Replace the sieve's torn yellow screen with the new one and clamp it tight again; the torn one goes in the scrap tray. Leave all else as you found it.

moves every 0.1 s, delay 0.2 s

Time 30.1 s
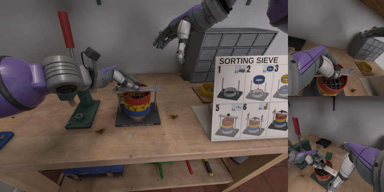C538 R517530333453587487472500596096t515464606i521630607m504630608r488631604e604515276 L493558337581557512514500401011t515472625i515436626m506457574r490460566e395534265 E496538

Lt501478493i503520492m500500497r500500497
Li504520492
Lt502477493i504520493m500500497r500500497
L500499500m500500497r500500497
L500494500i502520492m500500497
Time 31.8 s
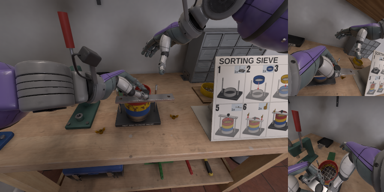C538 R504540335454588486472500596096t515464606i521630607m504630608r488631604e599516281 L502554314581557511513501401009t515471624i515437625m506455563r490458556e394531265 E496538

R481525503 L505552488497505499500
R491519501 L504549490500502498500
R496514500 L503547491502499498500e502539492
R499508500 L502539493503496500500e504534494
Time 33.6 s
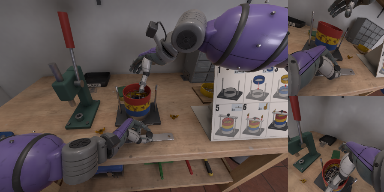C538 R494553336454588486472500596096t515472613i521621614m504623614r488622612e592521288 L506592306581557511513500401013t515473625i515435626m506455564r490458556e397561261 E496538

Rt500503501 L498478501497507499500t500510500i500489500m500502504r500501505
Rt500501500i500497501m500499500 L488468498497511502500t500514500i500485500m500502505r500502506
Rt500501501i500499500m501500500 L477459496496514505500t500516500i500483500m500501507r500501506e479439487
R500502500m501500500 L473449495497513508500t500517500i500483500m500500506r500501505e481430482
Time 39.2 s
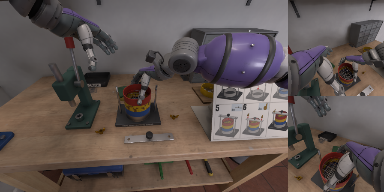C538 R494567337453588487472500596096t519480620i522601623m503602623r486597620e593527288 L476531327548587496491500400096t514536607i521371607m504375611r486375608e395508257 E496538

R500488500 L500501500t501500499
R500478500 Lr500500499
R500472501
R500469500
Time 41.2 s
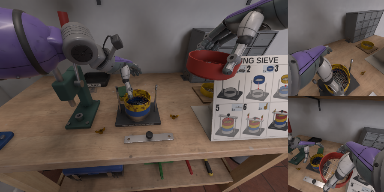C538 R544525313451587497493500600096t518480620i521601623m503601623r486597620e621521253 L496559336548588493486500401096t515536606i521370607m504370608r487369604e406515273 E496538

R511495495
R503499499500500500500
hold
hold
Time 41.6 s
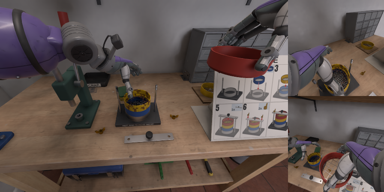C538 R551522309452588498496501600096t518480620i521601623m503601623r486597620e624523246 L496559336547588493486500401096t515536606i521370607m504370608r487369604e406515273 E496538

L500503500t500497503i500503503m500503503r500502503
L500507500500500499500t500492508i500509507m500509507r500508507
L499511499i500501500m500501500r500506505
L499513499t500493504i500504502m500502500r500506504
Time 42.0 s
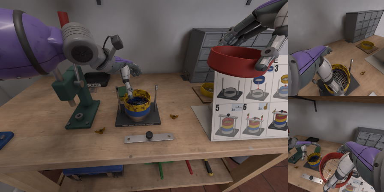C538 R551522309451587498496500600096t518480620i521601623m503601623r486597620e624523246 L496560336548588493486500401096t515535607i521372608m504371610r487370606e406515273 E496538

L500516499t501500500i500504503m500504503r500503503
L500519500t500499500i500503503m500504504r500504503
L500521500i500502503m500503504
L500520500t499499501i500503502m500503502
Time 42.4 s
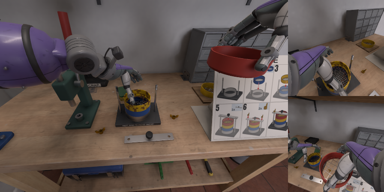C538 R551522309452587498496500600096t518480620i521601623m503601623r486597620e624523246 L495566336548587493486500401096t516528613i521378613m504377614r488378612e406518273 E496538

L500518500t500499501m500503502e499506501
L500514500t500499501e500503501
L500508500t500499501
L500503499t500492504i500505503m500504501
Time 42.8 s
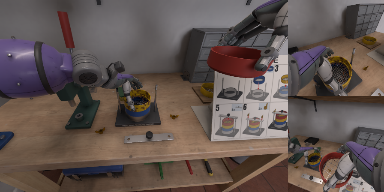C538 R551522309452587498496500600096t518480620i521601623m503601623r486597620e624523246 L495573336548587493486500401096t515527614i521381615m504380616r488380613e405522274 E496538

Lt500499500i500500501m500499500
Lt500496502i501500500m500501501
Lt502505499i501504503m500504504r499504504
Lt504497503i501511504m500510503r499511504
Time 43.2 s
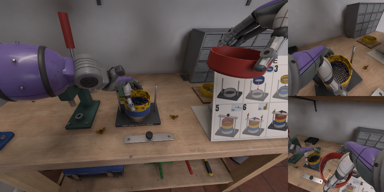C538 R551522309452587498496500600096t518480620i521601623m503601623r486597620e624523246 L495575336548587493486500401096t515523616i521383617m504381617r488380613e406522275 E496538

Lt505488507i501511505m500512503r499512504
Lt501489505i500512504m500512502r500512504
Lt499489504i500511503m500509502r500512503
Lt496490502i499512503m499509502r500512502
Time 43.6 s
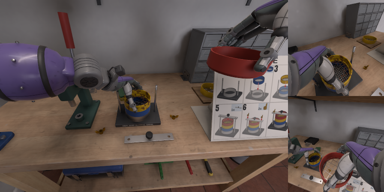C538 R551522309452587498496500600096t518480620i521601623m503601623r486597620e624523246 L495575336548587493486500401096t519518621i522392621m504392621r487391617e406522275 E496538

Lt497492501m499510501r501512502
Lt496489501m499510501r501512501
Lt497484502r501512501
Lt496484503i500509502
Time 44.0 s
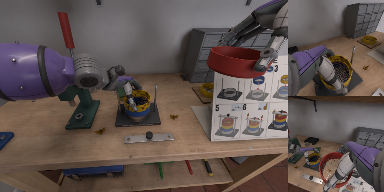C538 R551522309451587498496500600096t518480620i521601623m503601623r486597620e624523246 L495575336548587494486500401096t518516621i522396622m504396622r486400620e406522274 E496538

Lt496486503
hold
hold
L500491500i500509502
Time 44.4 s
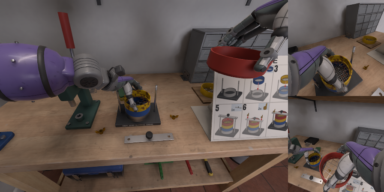C538 R551522309452587498496500600096t518480620i521601623m503601623r486597620e624523246 L495575336548587494486500401096t518514622i522395622m503395622r486400620e405522275 E496538

L500480500
L500468500
L500462500t494487502
L500459500t495491501r502512501e502480495
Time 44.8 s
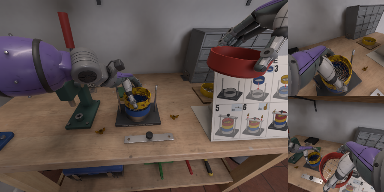C538 R551522309452587498496500600096t518480620i521601623m503601623r486597620e624523246 L495570336548587493486500401096t519513622i521394621m503394622r486399620e405521274 E496538

L501460502500499500500e504480496
L504465509500496500500e508483500
L507472517500492500500e516484506
L511481529500485500500
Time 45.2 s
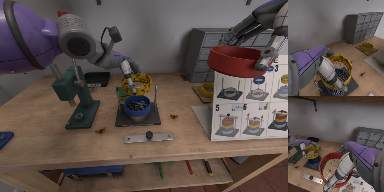C538 R551522309452587498496500600096t518480620i521601623m503601623r486597620e624523246 L495553337548587494488500401096t518514622i521394622m503395622r486399620e406513272 E496538

L516490538500480500500
L519499545501477500500
L520507548501474500500e552494523
L519516548501473500500e556500522
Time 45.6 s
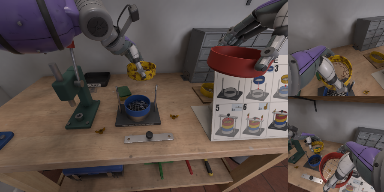C538 R551522309452587498496500600096t518480620i521601623m503601623r486597620e624523246 L501547350549587504510499401096t518514621i522396622m503396622r486400620e416507277 E496538

L519521546501473500500e561509522
L519527545501474500500e564517519
L518528543501475501500e567524514
L515524535501479501500e560532509
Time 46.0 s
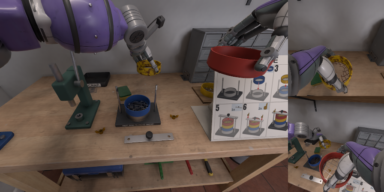C538 R551522309452588498496500600096t518480620i521601623m503601623r486597620e624523246 L508554371543587522547499412096t518515621i522396622m503396623r486400620e439508286 E496538

L512520527501483500500e554536507
L506512515501490500500
L501505506
L499501501
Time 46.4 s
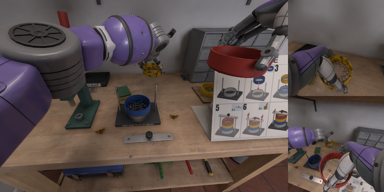C538 R551522309452587498496500600096t518480620i521601623m503601623r486597620e624523246 L514563384536587533568499427096t518515621i522396622m503396623r486400620e464520291 E496538

hold
hold
L498500500
L496500499500499500500 B500499498
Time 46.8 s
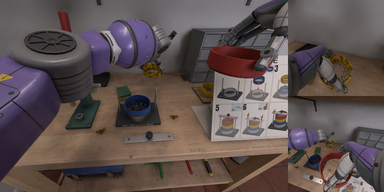C538 R551522309452587498496500600096t518480620i521601623m503601623r486597620e624523246 L514563385535587534569500428096t518515621i522396622m503396623r486400620e467522291 E496538

L493499498 B501498497
L492499497500499500500 B502497495
L490500497 B503496495
L487500497500499500500 B504495493
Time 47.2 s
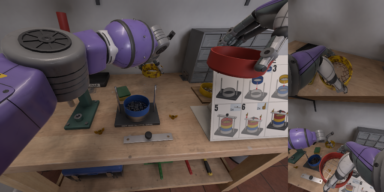C538 R551522309452587498496500600096t518480620i521601623m503601623r486597620e624523246 L512563385535587534570500429096t518515621i522396622m503396623r486400620e465522291 E496538

L485499496500498500500 B504494492
L483499495500498500500 B505494491
L480500494500498500500 B505493490
L478500494500498500500 B506492489
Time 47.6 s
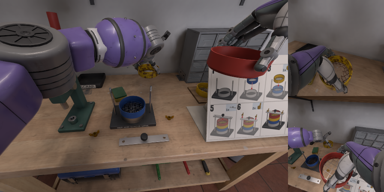C538 R551522309451587498496500600096t518480620i521601623m503601623r486597620e625523246 L507563383534587535571500430096t518515621i522396622m503396623r486400620e459520292 E496538

L477500493499498500500 B506491488
L476499492499498500500e476492496 B507491488
L473500490500497500500 B507490486
L471500490500497500500 B508489485
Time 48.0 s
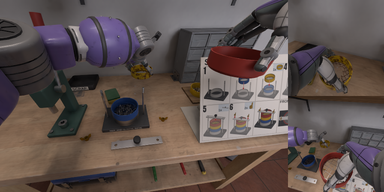C538 R551522309451587498496500600096t518480620i521601623m503601623r486597620e624523246 L497563380533587536574500432096t518515621i522396622m503396623r486400620e448518291 E496538

L471499489499497500500 B508489484
L470499489499497500500 B508489484
L468500488500497500500e472495491 B509488483
L465500486500496500500e471492488 B510487482
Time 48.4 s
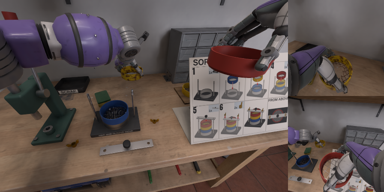C538 R551522309451587498496500600096t518480620i521601623m503601623r486597620e624523246 L486563376532587538576500435096t518515621i522396622m503396623r486400620e437515289 E496538

L467500486499496500500 B509487482
L467500485499496500500 B509487482
L464499483500496500500 B510486481
L463499483500496500500 B510486480
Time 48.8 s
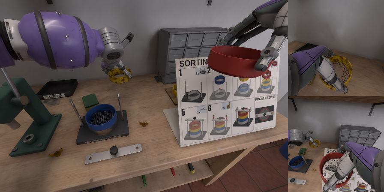C538 R551522309451587498496500600096t518480620i521601623m503601623r486597620e623523246 L471563370529587539580500440096t518515621i522396622m503396623r486400620e424513283 E496538

L465501484499496501500e473497482 B510486480
L465500482500496500500e474497481 B510486480
L464499480500496500500e473498479 B511485480
L464500481499496500500e473501478 B511485480
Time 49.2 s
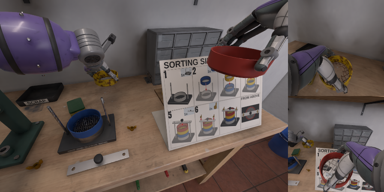C538 R551522309451587498496500600096t518480620i521601623m503601623r486597620e623523246 L456563363527587541583500445096t518515621i522396622m503396623r486400620e411513276 E496538

L464499481499496500500e474503477 B511485480
L465500480500496500500e475504476 B510486480
L466499479500497500500e477503475 B510486480
L466499478500496500500e478505475 B510486480
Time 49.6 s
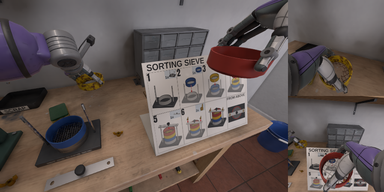C538 R551522309451587498496501600096t518480620i521601623m503601623r486597620e623523246 L441563355525587542587500450096t518515621i522396622m503396623r486400620e400513266 E496538

L468500479499496500500e479506474 B510486480
L470500480499496500500e481505474 B510486481
L469500479500496500500e482506473 B510487482
L470499479500497500500 B509487483
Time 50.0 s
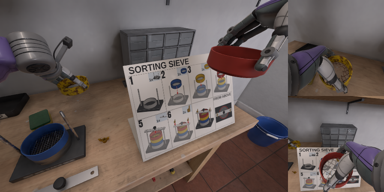C538 R551522309451587498496500600096t518480620i521601623m503601623r486597620e623523246 L427563346522587544589500455096t518515621i522396622m503396623r486400620e391515255 E496538

L472500480500497500500 B508488483
L473499480500497500500 B508488483
L475499481500497501500 B509489484
L477500482499497500500 B508489485
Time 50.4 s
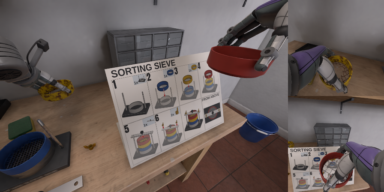C538 R551522309451587498496500600096t518480620i521601623m503601623r486597620e624523246 L415563337520587545591500459096t518515621i522396622m503396623r486400620e384519244 E496538

L478501483499497500500 B508490486
L480500484500497500500 B507491487
L481499484500497500500 B506491488
L483499486500498500500 B505492489
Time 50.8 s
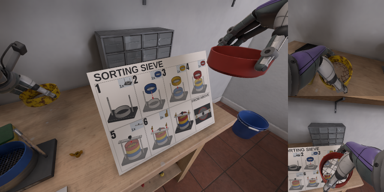C538 R551522309451587498496500600096t518480620i521601623m503601623r486597620e624523246 L405563330518587545593500463096t518515621i522396622m503396623r486400620e379523234 E496538

L485499487500498500500 B505493490
L486500488500498500500 B505494491
L488500490 B504494492
L490500491500499500500 B504495493
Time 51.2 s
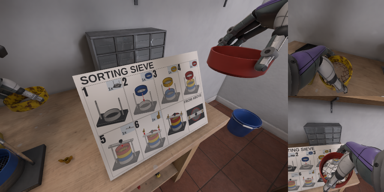C538 R551522309451587498496500600096t518480620i521601623m503601623r486597620e624523246 L398563324517587546594500466096t518515621i522396622m503396623r486400620e377528227 E496538

L492499492 B503496494
L493500494500499500500 B502497496
L495500496 B501498497
L497500497
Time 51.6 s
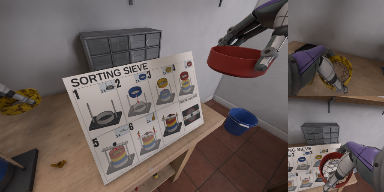C538 R551522309451587498496500600096t518480620i521601623m503601623r486597620e624523246 L394563321516587546594500467096t518515621i522396622m503396623r486400620e377530223 E496538

hold
hold
hold
hold
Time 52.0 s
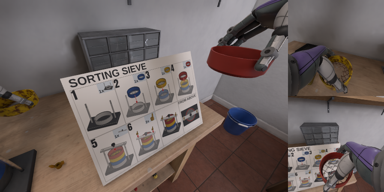C538 R551522309451587498496500600096t518480620i521601623m503601623r486597620e624523246 L393563320516587546595500468096t518515621i522396622m503396623r486400620e377531221 E496538

E503499
E521497
E551493
E586488
E617484
E635481
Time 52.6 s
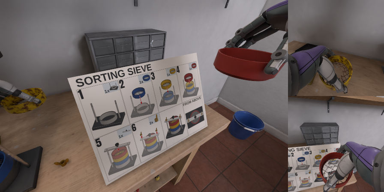C537 R557522305451587501503500600096t518480620i521601623m503601623r486597620e626523237 L400564327519587545592500461096t518515621i522396622m503396623r486400620e377532230 E500537

E640481
E629482
E605486
E569490
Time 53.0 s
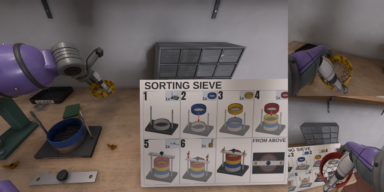C533 R590524267458587525552500585096t518480620i521601623m503601623r486597620e615525174 L464565364539587530561500421096t518515621i522396622m503396623r486400620e396533291 E530533

hold
hold
hold
hold
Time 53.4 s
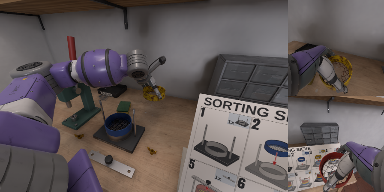C530 R599525233470587538579500561096t518480620i521601623m503601623r486597620e589526137 L516567369547587514528500404096t518515621i522396622m503396623r486400620e427535325 E551530

hold
hold
L492501508500494500500
L484504516500488500500
L478506523500484500500
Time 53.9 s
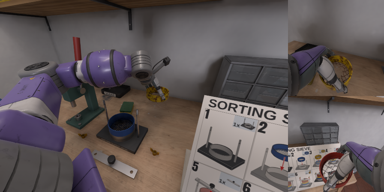C530 R599525231471587539580500560096t518480620i521601623m503601623r486597620e588526136 L519567368547587513527500404096t518515621i522396622m503396623r486400620e428535326 E552530

L475507526501481500500
L471507531501478500500
L467508534501475500500
L466509536501473501500
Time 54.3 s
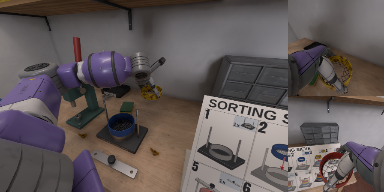C530 R599525231471587539580500560096t518480620i521601623m503601623r486597620e588526136 L510569377543587523547500412096t518515621i522396622m503396623r486400620e428536326 E552530

L465509537501471501500
L465509538501471500500
L466509537501472500500
L465508538501473500500
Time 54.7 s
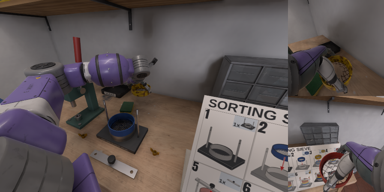C530 R599525231471587539580500560096t518480620i521601623m503601623r486597620e588526136 L495573393531587538577501436096t518515621i522396622m503396623r486400620e431535328 E552530

L465507538501475501500
L464506538501479501500e522495507
L462505537501483500500e519495506
L461502535501488500500
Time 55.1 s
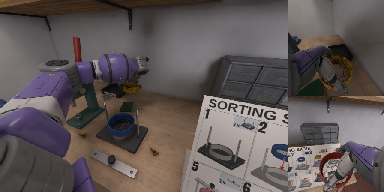C530 R599525231471587539580500560096t518480620i521601623m503601623r486597620e588526136 L482576407517587547594501465096t518515621i522396622m503396623r486400620e439534331 E552530

L460500534500492500500
L462500532500495500500
L466501528
L473502522
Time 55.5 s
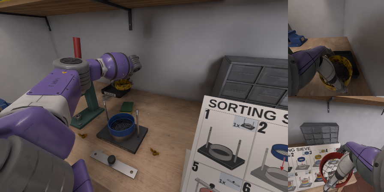C530 R599526231471587539580500560096t518480620i521601623m503601623r486597620e588526136 L463578424505587550599501488096t518515621i522396622m503396623r486400620e446533334 E552530

L477503518501501501500
L485504512
L491505508
L496504504
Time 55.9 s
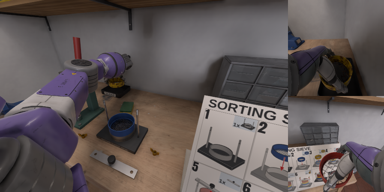C530 R599525231471587539580500560096t518480620i521601623m503601623r486597620e588526136 L451579434504587550599501490096t518515621i522396622m503396623r486400620e452535335 E552530

hold
hold
L500499500
hold
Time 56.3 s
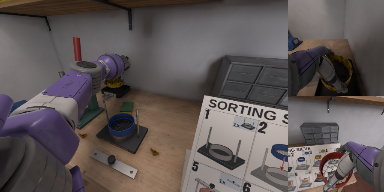C530 R599525231471587539580500560096t518480620i521601623m503601623r486597620e588526136 L448581436504586550599502489096t518515621i522396622m503396623r486400620e454536335 E552530

hold
L501503500501500499500
L502507499501500498500
L502512499501500498500
L502515500501500498500
L501517500
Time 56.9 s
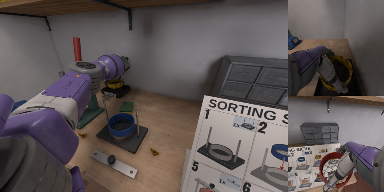C530 R599525231471587539580500560096t518480620i521601623m503601623r486597620e588526136 L449582436505586551599501489096t518515621i522396622m503396623r486400620e453537335 E552530

L501518499500500499500
L501517499
L500514500
L500510500
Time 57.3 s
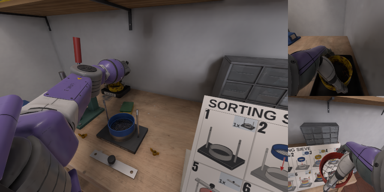C530 R599525231471587539580500560096t518480620i521601623m503601623r486597620e588526136 L449589436506585552599499489096t518515621i522396622m503396623r486400620e453540335 E552530

L500506500
L500503500
hold
hold
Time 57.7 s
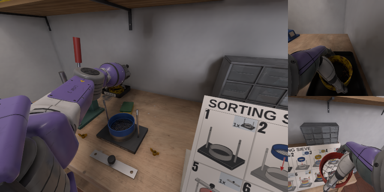C530 R599525231471587539580500560096t518480620i521601623m503601623r486597620e588526136 L449594436507585552599499489096t518515621i522396622m503396623r486400620e454542336 E552530

Lt500502500i501492498m500492500r500495500
Lt505513495i501490496m500488497r499488497
Lt508511496i501489496m501488497r500488497
Lt506510495i501492497m501492498r500490497
Lt500502499i500503502m501499502r501497500
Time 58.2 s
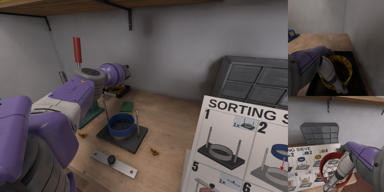C530 R599525231471587539580500560096t518480620i521601623m503601623r486597620e588526136 L449594436507585552599499489096t517517621i522392621m503392623r486398620e454542336 E552530

Lt496498501i499505503m500502503r501500501
Lt496495503m500502503r501501502
Lt496493503i499503502m500499501r500500501
Lt499497501m500497500r500498500
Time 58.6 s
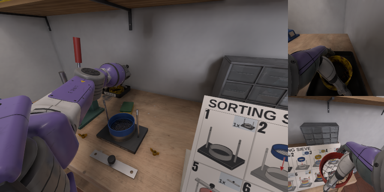C530 R599526231471587539580500560096t518480620i521601623m503601623r486597620e588526136 L449594436507585552599499489096t523527617i523387620m504384622r486387617e454542336 E552530

Li500500501m500498500r500497500
Lt501500500i500498500
Lt501499501i500496499r500498500
L500499500t496496501i499501499m500506499r501504500
